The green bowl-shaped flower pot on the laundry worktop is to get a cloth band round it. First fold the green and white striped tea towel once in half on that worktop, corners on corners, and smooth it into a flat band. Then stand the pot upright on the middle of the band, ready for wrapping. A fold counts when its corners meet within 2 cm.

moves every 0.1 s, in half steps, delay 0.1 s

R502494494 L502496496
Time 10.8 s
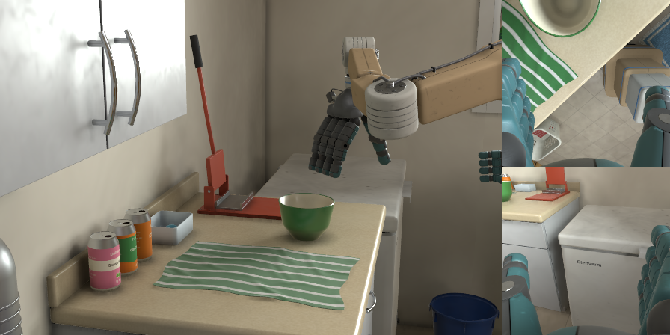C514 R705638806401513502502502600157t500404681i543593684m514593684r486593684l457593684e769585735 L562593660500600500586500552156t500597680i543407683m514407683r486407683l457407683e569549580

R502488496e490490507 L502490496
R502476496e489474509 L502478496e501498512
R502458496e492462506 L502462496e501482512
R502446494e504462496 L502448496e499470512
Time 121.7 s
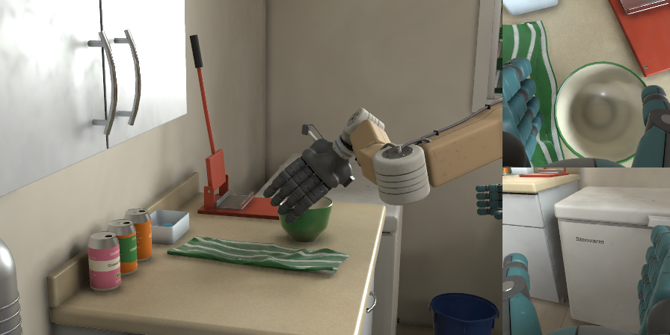C514 R705669806401513502502502600157t500404681i543593684m514593684r486593684l457593684e769616734 L528620676442573536552499585146t500592681i543420684m514420684r486420684l457420684e573580570

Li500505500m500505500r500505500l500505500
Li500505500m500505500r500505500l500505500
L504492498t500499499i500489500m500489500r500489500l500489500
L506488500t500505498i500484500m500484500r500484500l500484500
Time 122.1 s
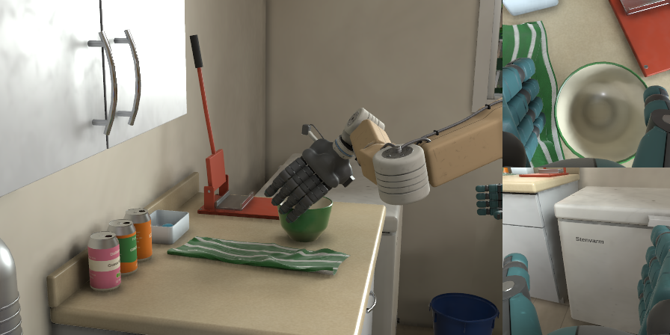C514 R704669806401513502502502600157t500404681i543593684m514593684r486593684l457593684e769616734 L528620676442573536552500585143t500594681i543425683m514425683r486425683l457425683e573580570

L510486503t500510495i500480497m500480497r500480497l500480497
L514488507t500516491i500478491m500478491r500478491l500478491
L515492511500502500500t500518489i500478488m500478488r500478488l500478488
L517492513
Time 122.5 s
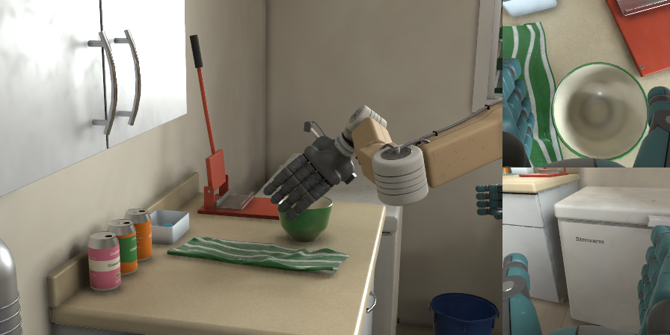C514 R704669806401513502502502600157t500404681i543593684m514593684r486593684l457593684e769616734 L530618678442573536552500585156t500601677i543404681m514404681r486404681l457404681e573581572

L517494511500502500500
L517494509500502502500
L514506507t500503498
L508528501
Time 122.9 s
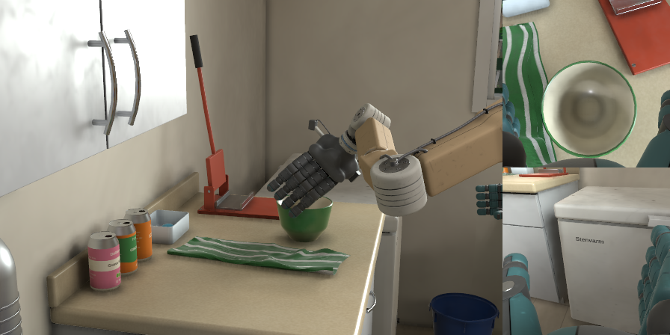C514 R704669806401513502502502600157t500404681i543593684m514593684r486593684l457593684e769616734 L533617681442573537553500585156t500613669i543388671m514388671r486388671l457388671e573588575

L504544498
L502548496
L500542498
L498532500
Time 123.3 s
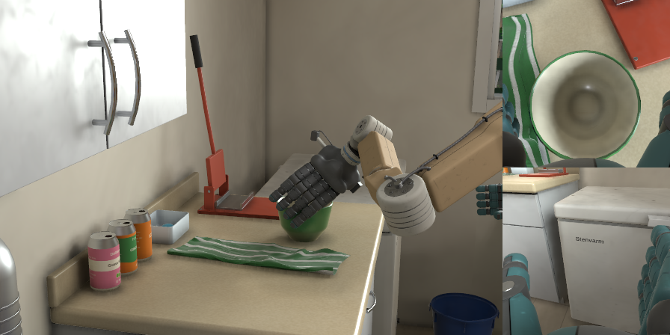C514 R705669806401513502502502600157t500404681i543593684m514593684r486593684l457593684e769616734 L534626681442573536554500584156t500615668i543388671m514388671r486388671l457388671e578599577

L498520500
L498506498500500500500
L500498498
hold
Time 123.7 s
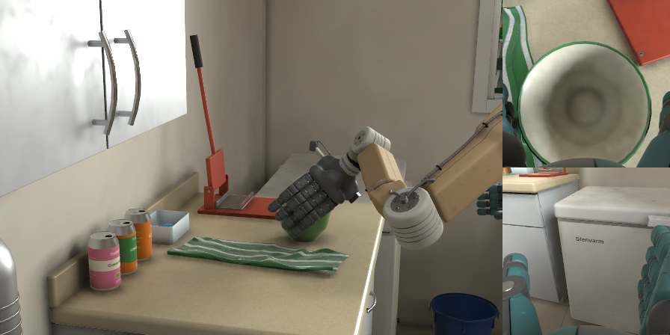C514 R705669806401513502502502600157t500404681i543593684m514593684r486593684l457593684e769616734 L533631682442573536554500584156t500615668i543388671m514388671r486388671l457388671e582605578

hold
Lt500493505i500505504m500505504r500505504l500505504
hold
Li500506504m500506504r500506504l500506504
Lt500494504i500506504m500506504r500506504l500506504
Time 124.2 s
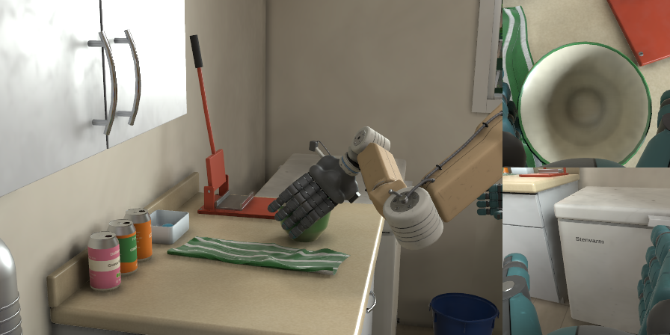C514 R705669806401513502502502600157t500404681i543593684m514593684r486593684l457593684e769616734 L533631682442573536554500584156t500610671i543392674m514392674r486392674l457392674e582605578

Li500505504m500505504r500505504l500505504
Lt500496503i500504503m500504503r500504503l500504503
Lt500496502i500505503m500505503r500505503l500505503
Lt500496503i500506504m500506504r500506504l500506504
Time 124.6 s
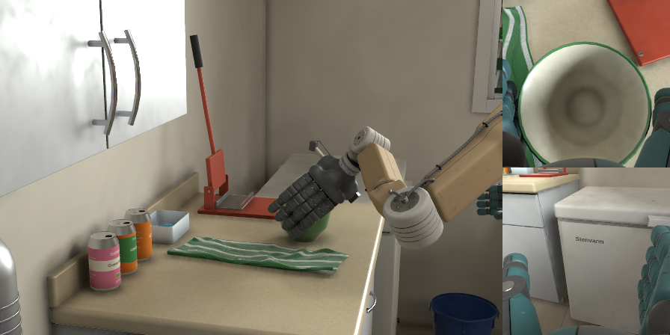C514 R705669806401513502502502600157t500404681i543593684m514593684r486593684l457593684e769616734 L533631682442573537554500584156t500606674i543397678m514397678r486397678l457397678e582605578

Lt500496503i500506503m500506503r500506503l500506503
Li500506503m500506503r500506503l500506503
Lt500499500i500506502m500506502r500501500l500506502
Lt500499500m500499500
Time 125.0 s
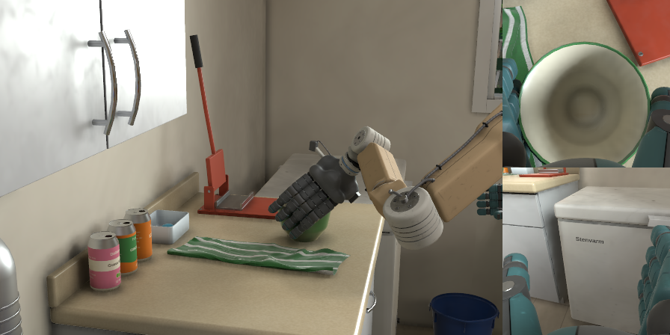C514 R705669806401513502502502600157t500404681i543593684m514593684r486593684l457593684e769616734 L533631682442573537554500584156t500603677i543403682m514403682r486403682l457403682e582605578

Lm500499499
Li500506501l500506501
L502496498i500508501l500508501
Lt500501499m500497499
Li500508501l500508501
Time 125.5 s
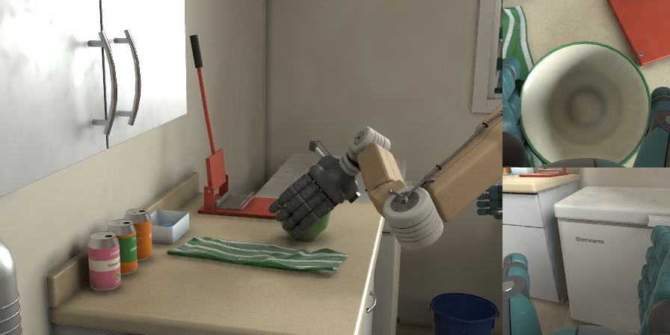C514 R704669806401513502502502600157t500404681i543593684m514593684r486593684l457593684e769616734 L533631682442573537554500584156t500603676i543408682m514408682r486408682l457408682e582605578

Lt500502499
Lt500503498
Li500508501l500507501
hold
Lt500502499l500507501
Lt500503499
Lt500497502i500505502m500505502r500505502l500505502
Lt500490505i500508503m500508503r500508503l500508503
Lt500484507i500509503m500509503r500509503l500509503
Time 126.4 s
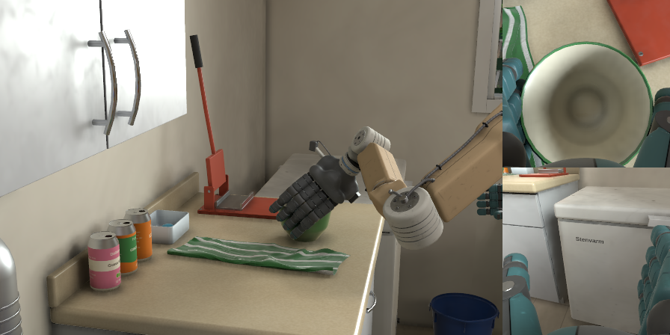C514 R705669806401513502502502600157t500404681i543593684m514593684r486593684l457593684e769616734 L533631682442573537554500584156t500606675i543411683m514411683r486411683l457411683e582605578

Li500507502r500507502l500507502
Lt500488505i500507501m500507501r500507501l500507501
Lt500484508i500512501m500513501r500513501l500512501
Lr500512501
Lm500510501
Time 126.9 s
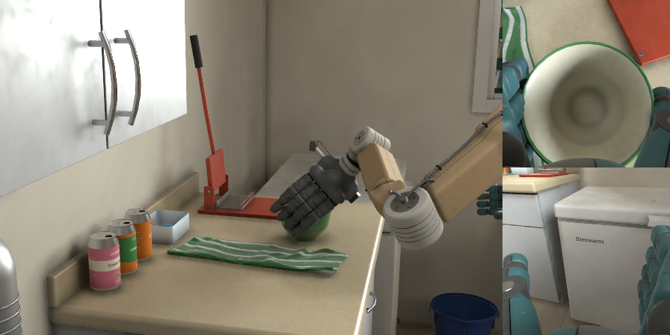C514 R705669806401513502502502600157t500404681i543593684m514593684r486593684l457593684e769616734 L533631682442573537554500584156t500601677i543417684m514417684r486417684l457417684e582605578

hold
hold
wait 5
L502492498
L502486498
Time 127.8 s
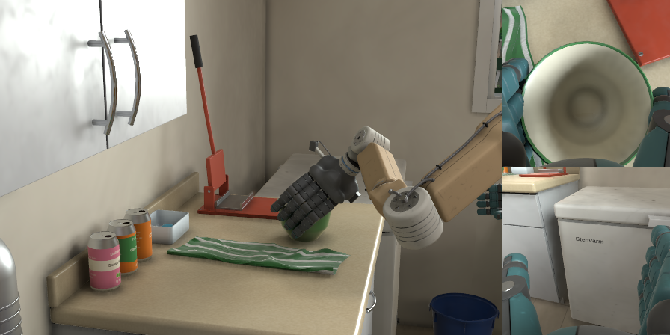C514 R705669806401513502502502600157t500404681i543593684m514593684r486593684l457593684e769616734 L533631682442573537554500584156t500603677i543417683m514417683r486417683l457417683e582605578

L502476498
L502470498
L502470496
L502472496
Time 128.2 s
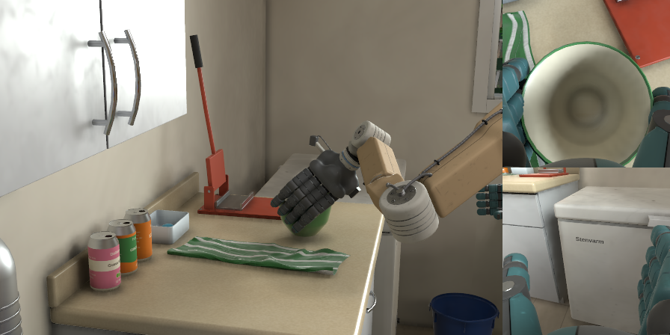C514 R704669806401513502502502600157t500404681i543593684m514593684r486593684l457593684e769616734 L533627682442573537554500584156t500603677i543417683m514417683r486417683l457417683e579601577

L502478498
L502484498
Lt500483508m500509502
L502492498
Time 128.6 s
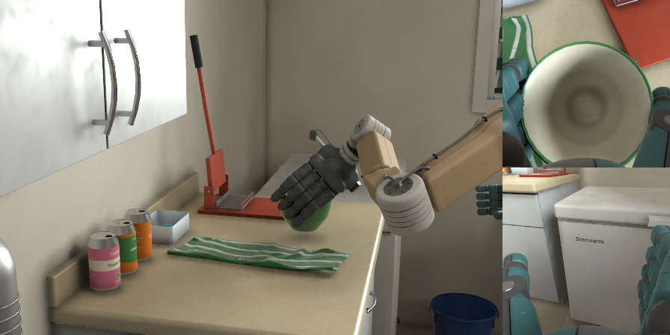C514 R704669806401513502502502600157t500404681i543593684m514593684r486593684l457593684e769616734 L533624682442573536554500584156t500603677i543417683m514417683r486417683l457417683e577597577

hold
hold
L493492488500498500500
L483490477500494500500
L471490460500490500500
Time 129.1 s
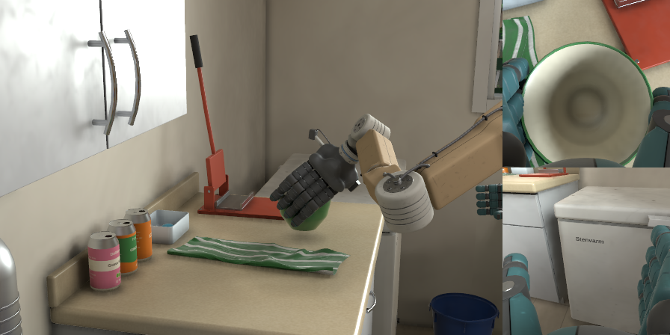C514 R704669806401513502502502600157t500404681i543593684m514593684r486593684l457593684e769616734 L532623681442573536553500585156t500603677i543417683m514417683r486417683l457417683e577596576

L461490448500486500500
L452492439500482500500
L446494431500480500500t500484507m500510502
L446496431498480500500
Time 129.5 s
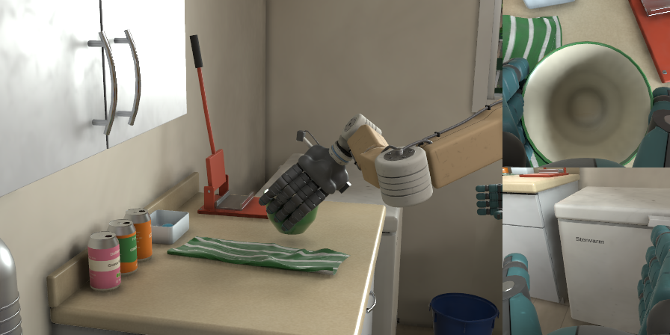C514 R704669806401513502502502600157t500404681i543593684m514593684r486593684l457593684e769616734 L522623670438573529543500591156t500603677i543417683m514417683r486417683l457417683e574581568

L446494431498480500500
L448496433500482500500
L452496437500482500500
L463498446498484502500
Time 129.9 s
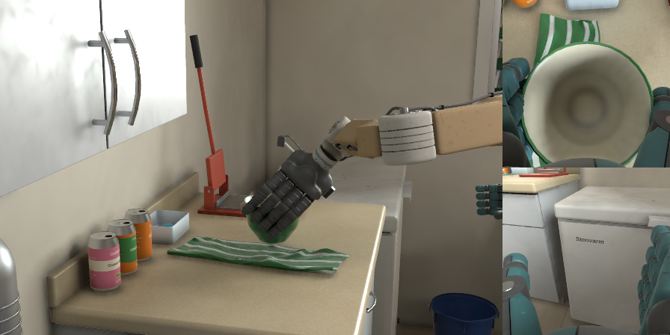C514 R704668806401513502502502600157t500404681i543593684m514593684r486593684l457593684e769616734 L510623656435573521529499596156t500602677i543418683m514418683r486418684l457418684e573560563

L471498460498488502500
L482500471498492500500
L491500481
L499498488500498500500
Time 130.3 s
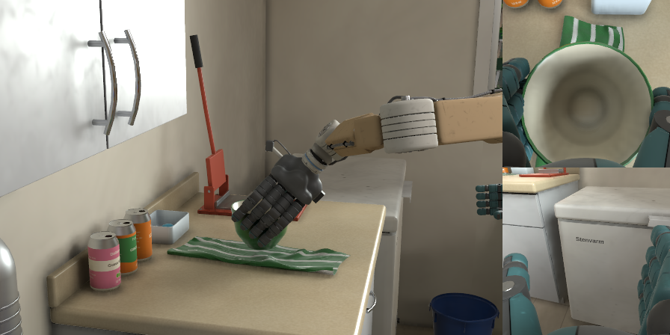C514 R704669806401513502502502600157t500404681i543593684m514593684r486593684l457593684e769616734 L503625648434573515522500598156t500602677i543418683m514418683r486418684l457418684e574555562

L503494492500498502500
hold
hold
hold
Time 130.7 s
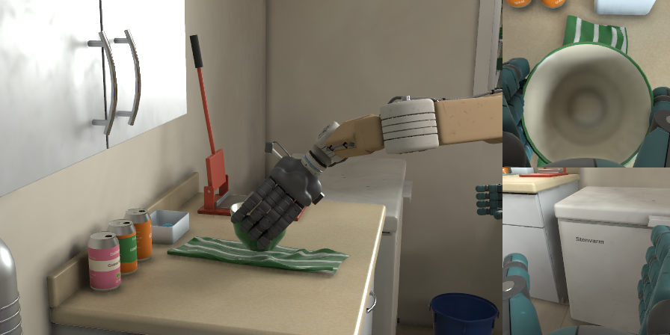C514 R704669806401513502502502600157t500404681i543593684m514593684r486593684l457593684e769616734 L503625647433573514521500598156t500602677i543418683m514418683r486418684l457418684e574555562

hold
Lt500486507m500511503
L506490496
hold
hold
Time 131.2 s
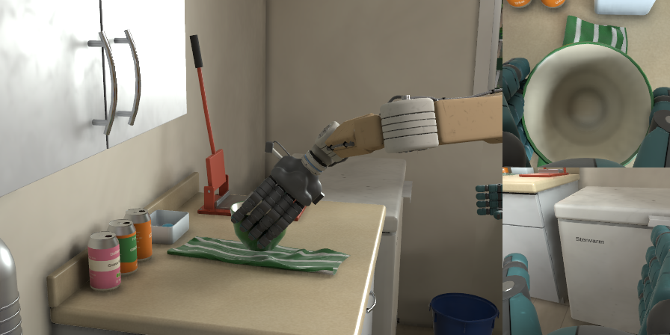C514 R704668806401513502502502600157t500404681i543593684m514593684r486593684l457593684e769616734 L503625647433573514521500598156t500603676i543418684m514418684r486418684l457418684e574554562

hold
L504494496
L504498496
L504502496
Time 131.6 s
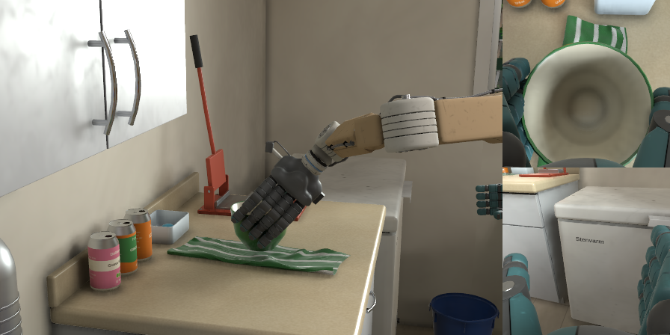C514 R704669806401513502502502600157t500404681i543593684m514593684r486593684l457593684e769616734 L503625647433573514521500598156t500604676i543418684m514418684r486418684l457418684e574554562

L504504496
L504504496
L504504498
L504502498
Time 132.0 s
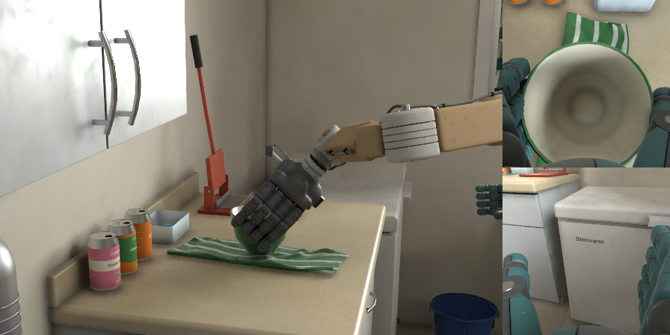C514 R704669806401513502502502600157t500404681i543593684m514593684r486593684l457593684e769616734 L503628647433573514521500598156t500604676i543418684m514418684r486418684l457418684e574559561

L504504496
L504504496
L504502496
L504502496
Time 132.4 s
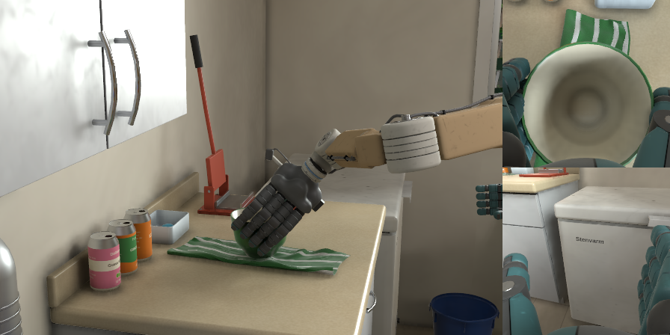C514 R704669806401513502502502600157t500404681i543593684m514593684r486593684l457593684e769616734 L503630647433573514521500598156t500604676i543418684m514418684r486418684l457418684e575563561

L504502498
L504502498t500486507
L504494496
hold
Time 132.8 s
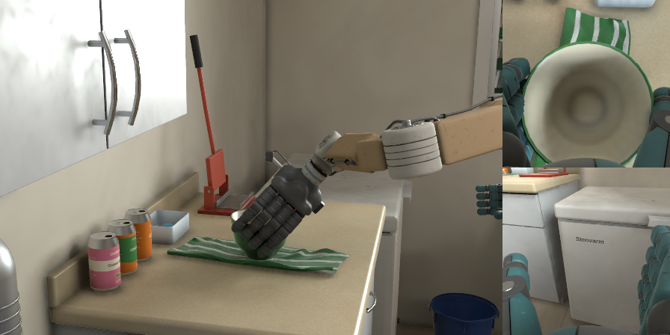C514 R705668806401513502502502600157t500404681i543593684m514593684r486593684l457593684e769616734 L503631647433573514521500598156t500604676i543418684m514418684r486418684l457418684e575566561

hold
L504494498
hold
hold
Lt500489505i500506501m500508502r500506501l500506501
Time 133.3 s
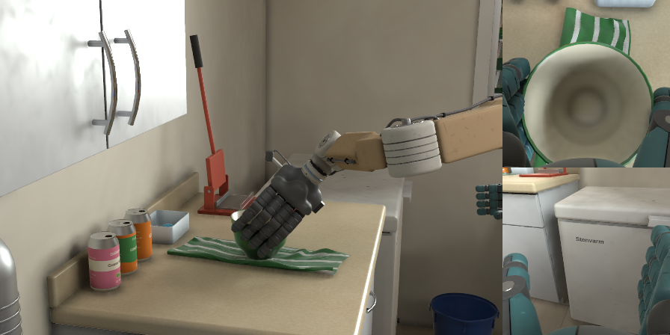C514 R704669806401513502502502600157t500404681i543593684m514593684r486593684l457593684e769616734 L503631647433573514521500598156t500604676i543418684m514418684r486418684l457418684e575565561

Lt500496502i500502501m500503501r500502501l500502501
Lt500501500i500499500m500499500r500499500l500499500
Lt500501499i500498500m500498500r500498500l500498500
Lt500501499i500498500m500498500r500498500l500498500
Lt500501499i500498500m500498500r500498500l500498500
Lt500505496i500494500m500493500r500494500l500494500
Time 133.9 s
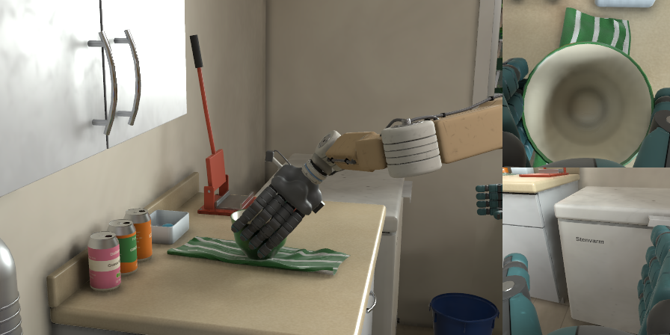C514 R704669806401513502502502600157t500404681i543593684m514593684r486593684l457593684e769616734 L503631647433573514521500598156t500607674i543415683m514415683r486415683l457415683e575565561

Lt500511492i500485496m500485496r500485496l500485496
Lt500514488i500478490m500474488r500478490l500478490
Lt500513489m500480489
Lt500507493i500487491m500486491r500487491l500487491
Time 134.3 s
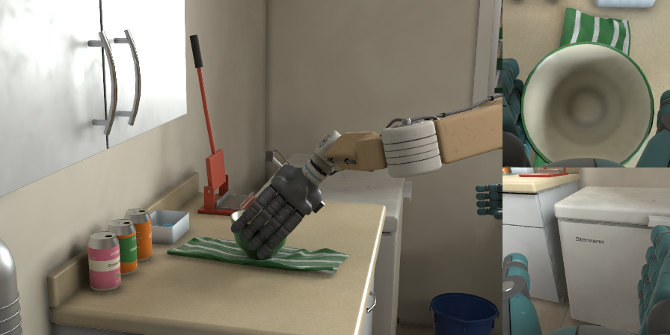C514 R704669806401513502502502600157t500404681i543593684m514593684r486593684l457593684e769616734 L503631647433573514521500598156t500615668i543401680m514401680r486401680l457401680e575565561

Lt500502498m500494495
Lt500498502
Lt500496503
Lt500495504
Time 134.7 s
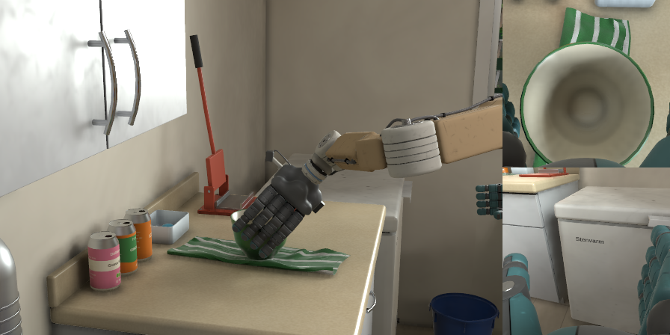C514 R704668806401513502502502600157t500404681i543593684m514593684r486593684l457593684e769616734 L503631647433573514521500598156t500621663i543388671m514388671r486388671l457388671e575565561

Lt500496504
Lt500497503
hold
hold
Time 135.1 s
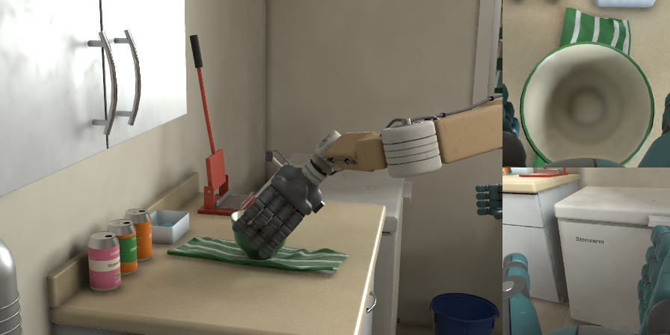C514 R704669806401513502502502600157t500404681i543593684m514593684r486593684l457593684e769616734 L503631647433573514521500598156t500616667i543388671m514388671r486388671l457388671e575565561

hold
L502474496497500488500
L500452498495500478500
L498432500494500472500
L498428500494500470500
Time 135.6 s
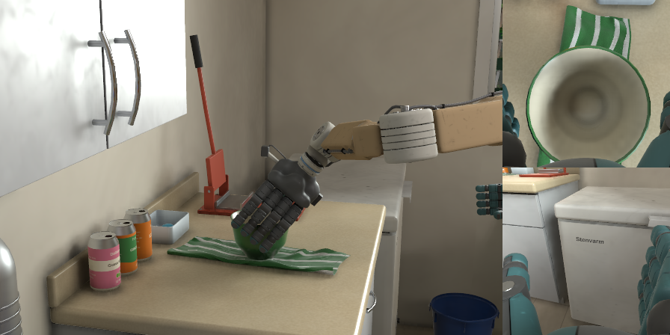C514 R704668806401513502502502600157t500404681i543593684m514593684r486593684l457593684e769616734 L503626647439578513521500598156t500615668i543388671m514388671r486388671l457388671e573557563

L498422502494500470500
L503422508494502472500
L524436527497510484500
L545450545500518498500
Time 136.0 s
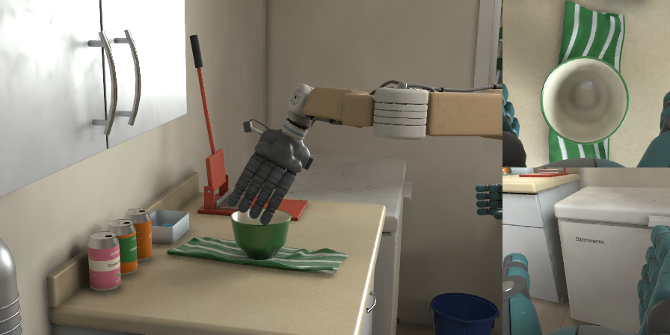C514 R704669806401513502502502600157t500404681i543593684m514593684r486593684l457593684e769616734 L502611649458590509521500598156t500615668i543388671m514388671r486388671l457388671e570550569

L560458556503522508500
L564458560505524512500
L566462560505524514500
L568468558507522516500
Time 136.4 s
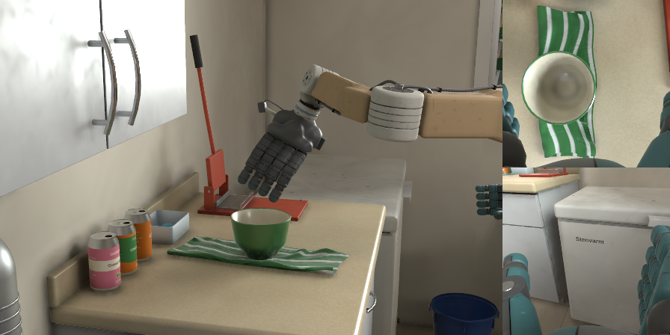C514 R704669806401513502502502600157t500404681i543593684m514593684r486593684l457593684e769616734 L513602661457589516536500593156t500615668i543388671m514388671r486388671l457388671e569550572

L570472556511518517500
L572472556513518517500
L574474555513518517500
L567478550511518517500
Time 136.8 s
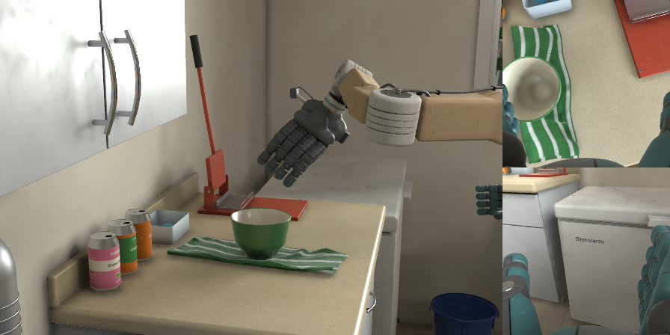C514 R704669806401513502502502600157t500404681i543593684m514593684r486593684l457593684e769616734 L528596675449581528549500587156t500615668i543388671m514388671r486388671l457388671e568553574

L542486529507512512500
L516492507
L502496498
hold
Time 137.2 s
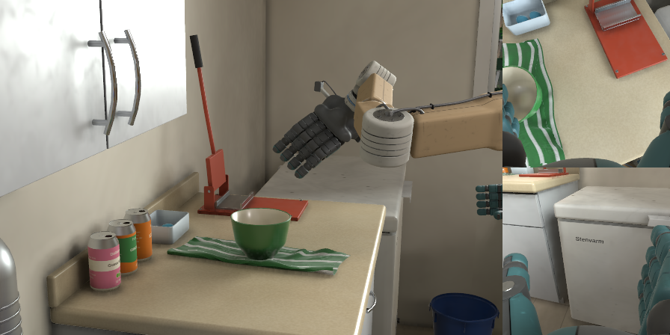C514 R704669806401513502502502600157t500404681i543593684m514593684r486593684l457593684e769616734 L537593683445575537556501583156t500615668i543388671m514388671r486388671l457388671e566563578

L500498494
hold
hold
hold
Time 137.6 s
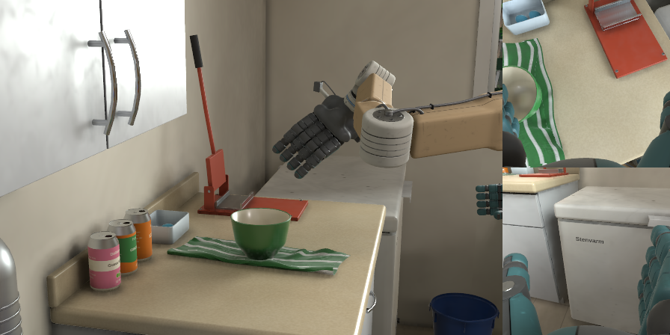C514 R705669806401513502502502600157t500404681i543593684m514593684r486593684l457593684e769616734 L537593683446575537556500583156t500615668i543388671m514388671r486388671l457388671e566563578

hold
hold
hold
hold
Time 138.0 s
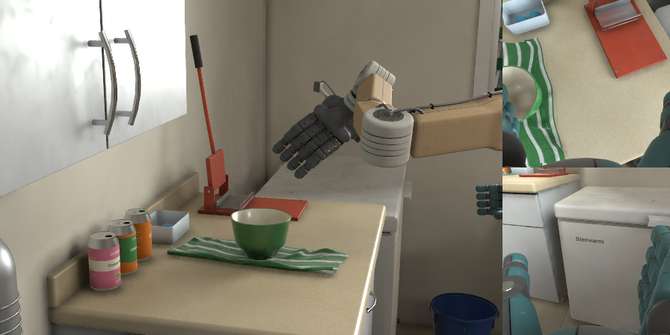C514 R705669806401513502502502600157t500404681i543593684m514593684r486593684l457593684e769616734 L537593683446576537556500583156t500615668i543388671m514388671r486388671l457388671e566563578

hold
hold
hold
hold
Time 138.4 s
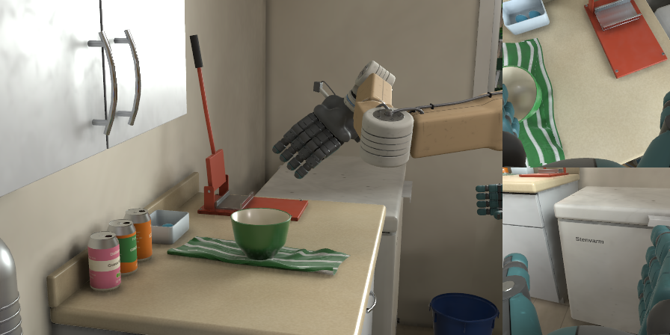C514 R705669806401513502502502600157t500404681i543593684m514593684r486593684l457593684e769616734 L537593683446576537556500583156t500615668i543388671m514388671r486388671l457388671e566563578

done
